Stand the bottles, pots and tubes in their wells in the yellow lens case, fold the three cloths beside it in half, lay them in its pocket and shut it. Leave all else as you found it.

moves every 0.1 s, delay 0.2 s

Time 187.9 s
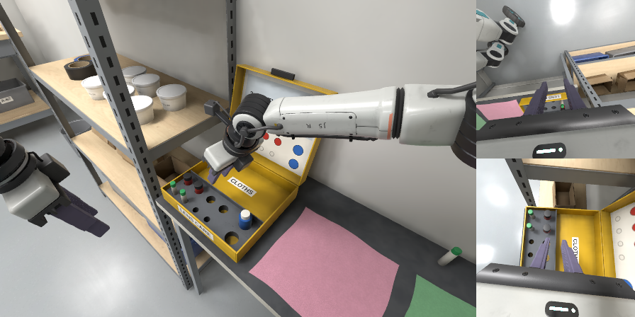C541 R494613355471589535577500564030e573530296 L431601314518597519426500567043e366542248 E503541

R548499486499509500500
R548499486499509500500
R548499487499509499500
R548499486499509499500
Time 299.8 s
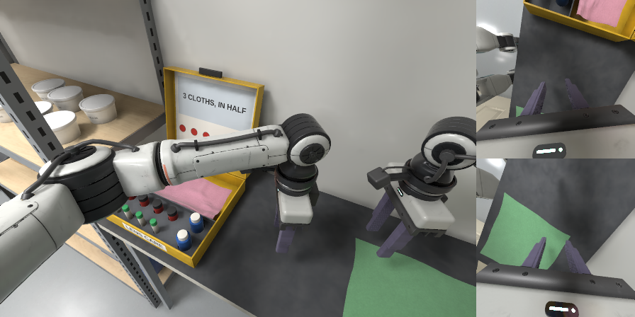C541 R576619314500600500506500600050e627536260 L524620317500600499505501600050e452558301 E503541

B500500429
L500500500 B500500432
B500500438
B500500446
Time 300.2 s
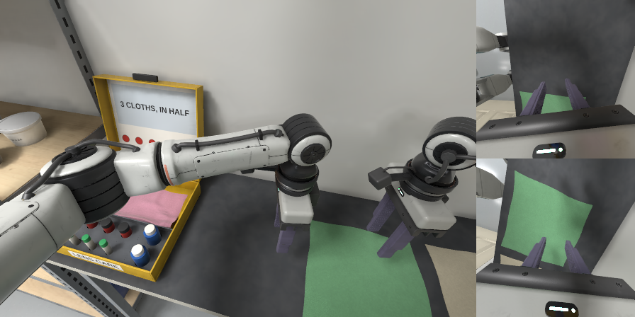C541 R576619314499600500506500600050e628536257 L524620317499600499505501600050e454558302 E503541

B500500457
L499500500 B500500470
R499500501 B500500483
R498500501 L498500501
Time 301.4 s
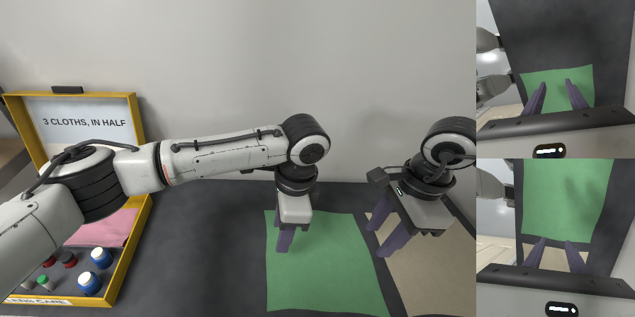C541 R576619314500600500506500600050e627536261 L524620317500600499505501600050e451558301 E503541

R499516501500499500500 L500515501
R499520502 L499520501500499500500
R499525501500499500500 L499524501
R499527501 L499526501
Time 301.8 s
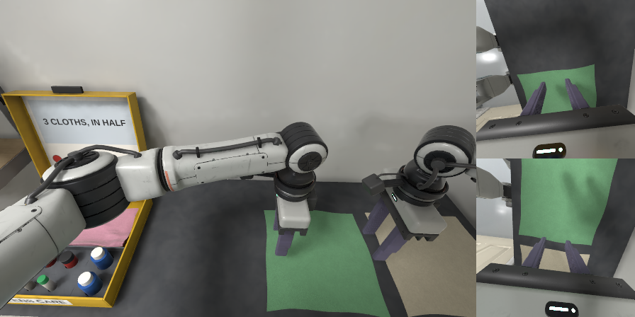C541 R575626315500600499505501600050e626538262 L524627317499600499504501600050e451561300 E503541

R499524502501499500500 L500522500501500499500
R499519501 L499518501
R499512500 L499512501500499500500
R499507501 L500507501
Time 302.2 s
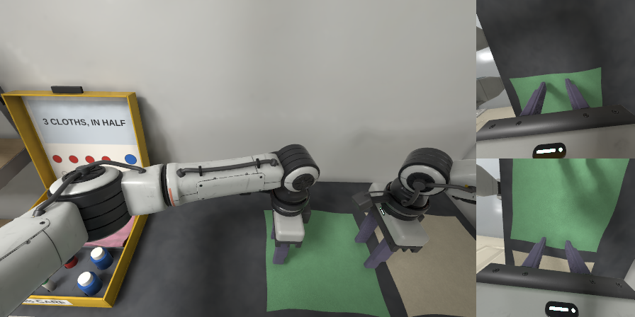C541 R575636315500600500503500600050e624542264 L524636317500600500504500600050e451566298 E503541

R500504500 L501503500
hold
hold
hold
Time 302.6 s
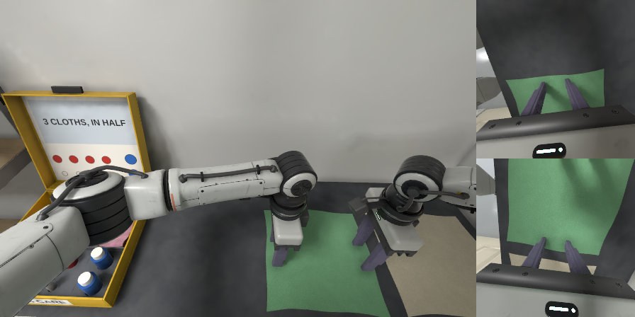C541 R575638315500600500503500600050e624543265 L524638318500600500503500600050e452566298 E503541

hold
R500502500 L499502500
R500503500 L499504500
R500504500 L500504500
R500505500 L500505500
hold
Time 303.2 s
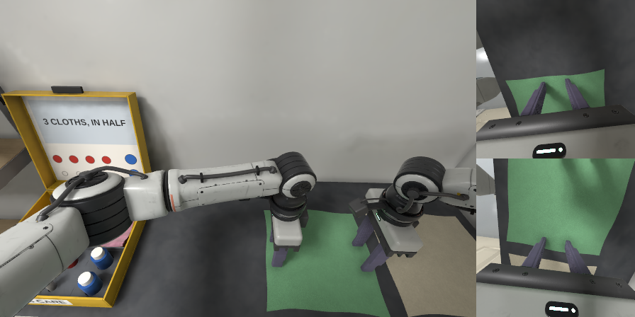C541 R575638315500600500503500600050e624543265 L524638318500600500503500600050e451567298 E503541

R500504500
hold
R500504500500500500492 L500505500500500500491
hold
R500504500500500500492
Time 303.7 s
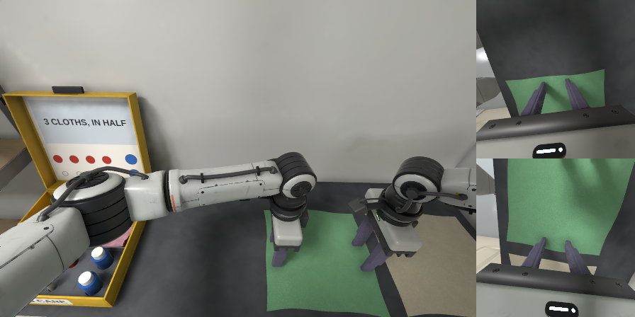C541 R575638316500600500503500600050e624543266 L524638318500600500503500600050e452567298 E503541

hold
R500504500500500500490 L500504500500500500490
hold
L500505500
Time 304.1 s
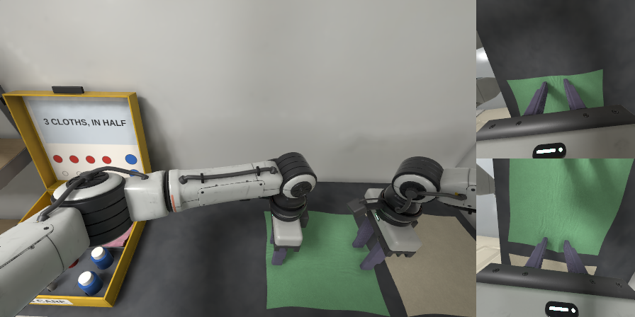C541 R575638315501600500504500600043e624543266 L524638318500600500503500600033e452567298 E503541

hold
R500501501 L500501501
hold
hold
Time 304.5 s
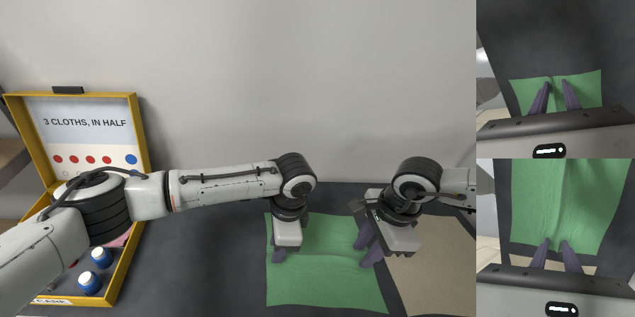C541 R575638315501600500503500600033e624543266 L524638318500600500503500600032e452567298 E503541

L500501500
hold
R501500500500500500497
R501499500500500500496
R500496500500500500509
R499493500
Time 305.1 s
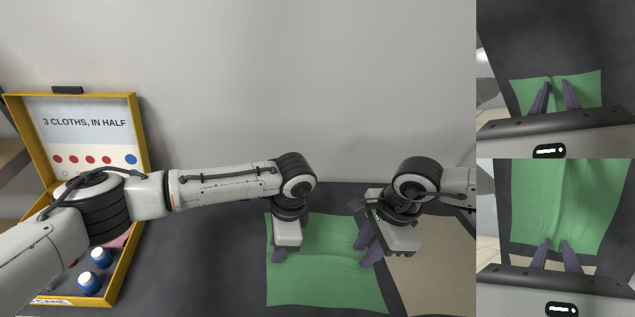C541 R575638315501600500504500600033e624543265 L524638318500600500503500600032e451567298 E503541

R499491500
R498491497
R497493494
R497500494
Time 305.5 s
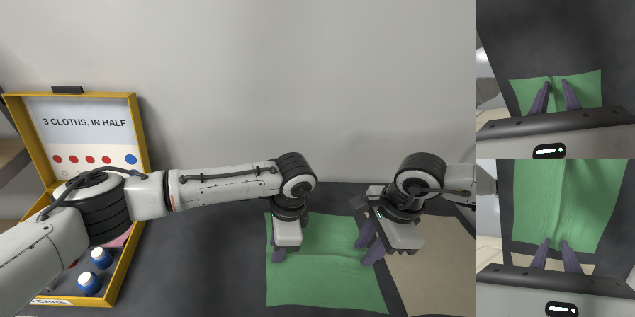C541 R575635315501600500504500600032e624542264 L524638318500600500503500600032e451567298 E503541

R497507496
R498510497
R499509499
R500506500
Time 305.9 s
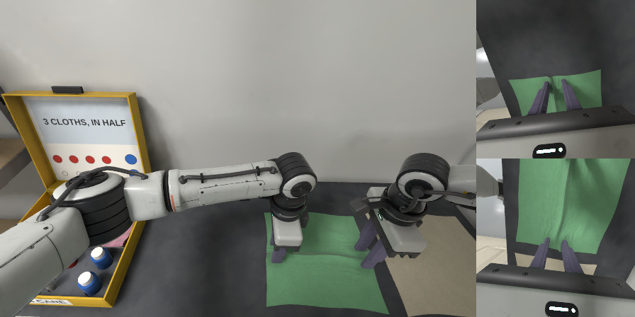C541 R573636313501600500504500600032e625543264 L524638318500600500503500600032e451567298 E503541

R501505500
hold
hold
hold
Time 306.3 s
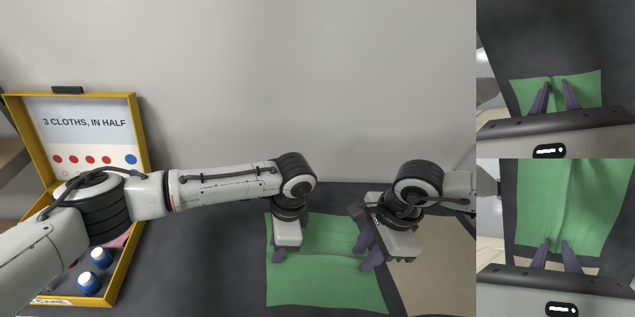C541 R573638313501600500504500600032e624543265 L524638318500600500503500600032e451567298 E503541

hold
R500502500 L500502500
R500503500
R500504500 L500503500
hold
L500504500
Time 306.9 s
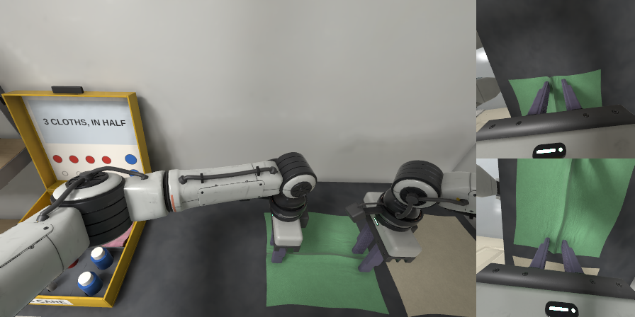C541 R574638313501600500504500600032e624544265 L524638318500600500503500600032e452567298 E503541

R500504500500499501492 L500504500500500500492
hold
R500504500500500500500
L500503500
hold
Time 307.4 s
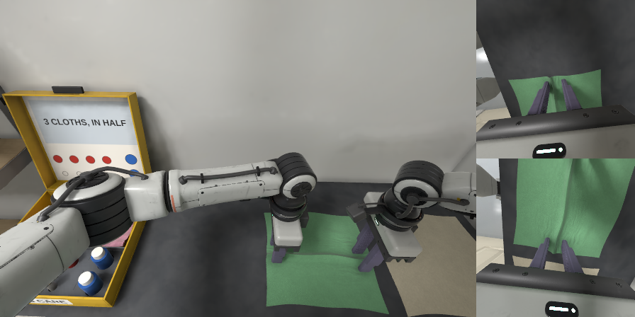C541 R573638313500600500503500600024e624544265 L524638318500600500503500600024e452567298 E503541

hold
R500503500500500500491 L500504501500500500491
hold
L500503501
R500504500
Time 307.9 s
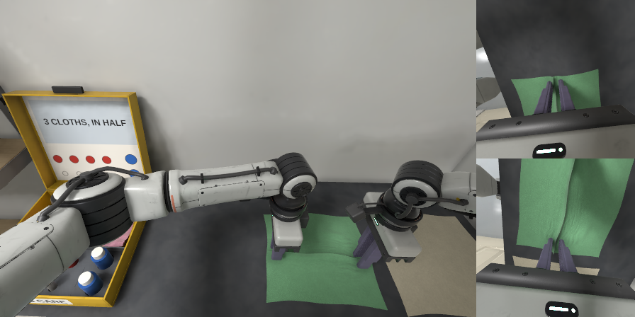C541 R573638313501600500503500600016e624544265 L524638318500600500503500600016e452567298 E503541

R500501501 L500501501
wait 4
R500501500500500500492 L500501500500500500492
R500501500500500500492 L500501500500500500492
R500501500500500500492 L500501501500500500492
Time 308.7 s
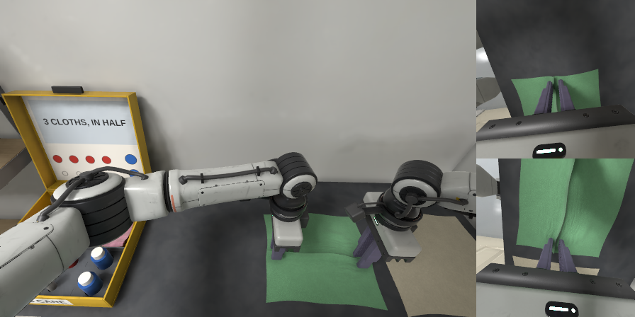C541 R573638313501600500503500600015e624544265 L524638318500600500503500600016e452567298 E503541

R500501500500500500495
L500501501500500500495
hold
hold
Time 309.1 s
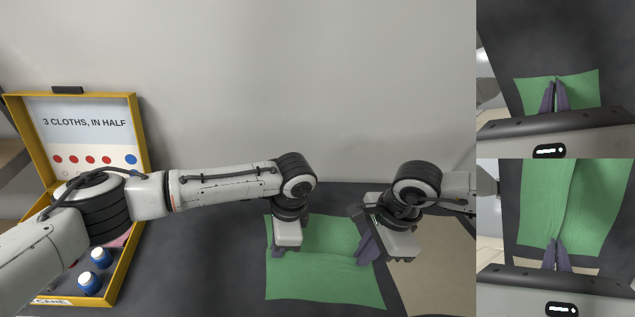C541 R573638313501600500503500600005e624544265 L524638318500600500503500600002e452567298 E503541

hold
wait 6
R500498500 L500498500
R500495500 L500495500
R500490502 L500490500
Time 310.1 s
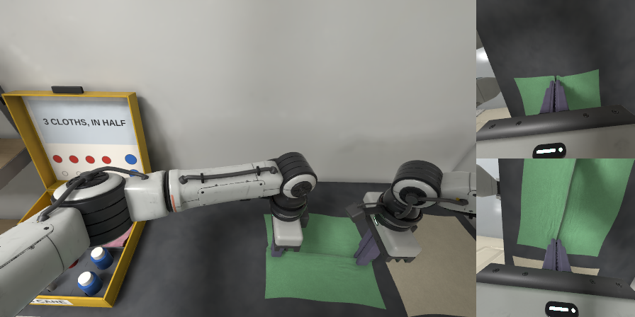C541 R573638313501600500503500600002e624544265 L524638318500600500503500600002e451567298 E503541

R500486502 L500486499
R500483503 L500484499
R500483504 L500483499
R500485504 L500485498
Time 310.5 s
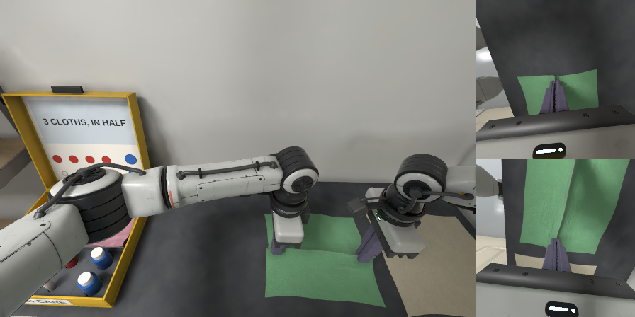C541 R573633313501600500503500600002e625542264 L524633317500600500503500600002e451564299 E503541

R500488503 L501488498
R500492503 L500492499
R500495502 L500495499
R500498501
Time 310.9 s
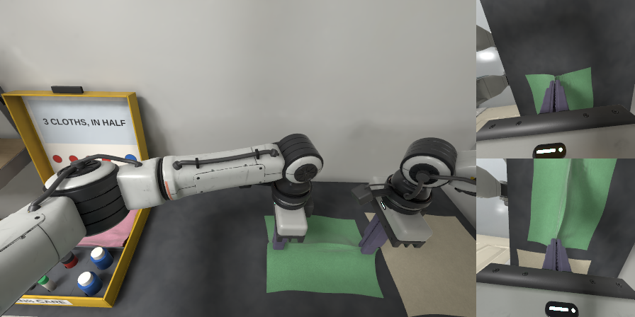C541 R573627315501600500503500600002e625540264 L524627317500600500503500600002e451562299 E503541

hold
hold
R500497500 L500497500
R500492500501500501500 L500492500
R500487500 L500487500501500500500
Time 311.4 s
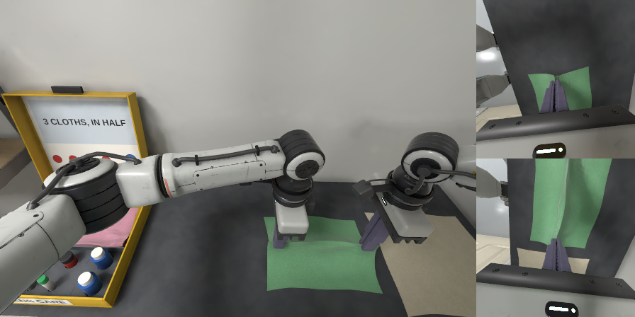C541 R573626315501600500503500600002e625539264 L524626317500600500503500600002e451562300 E503541

R500483499501500500500 L500483500
R500479500 L500479501501500500500
R500477500501500500500 L500477500501500500500
R500476500502500500500 L500476500502500500500
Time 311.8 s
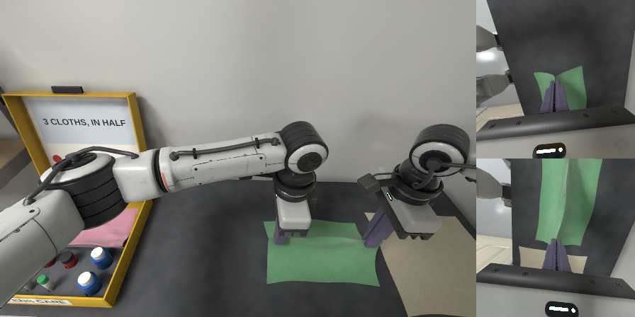C541 R573619315500600502503498600002e626537262 L524620317500600501503499600002e451558301 E503541

R500476500502500500500 L500476500502500500500
R500476500502500499500e502490496 L500476500502500500500
R500476501502500499500e502490496 L500476501502500500500
R500476501503500500500e502490495 L500476501503500500500e500483503
